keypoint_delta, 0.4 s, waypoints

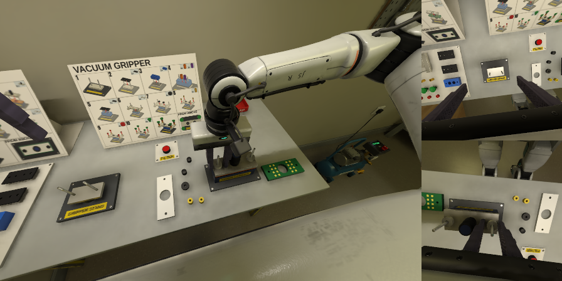R 23 379 215, 0 100 0, -98 0 -19, 35. L -401 201 164, 0 100 0, 97 0 24, 128. Base. Head -14 51. Camera 1285, 0 78 63, 100 0 0

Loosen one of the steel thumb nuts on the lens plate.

R500500500487499454512499546 L500500500 E500499
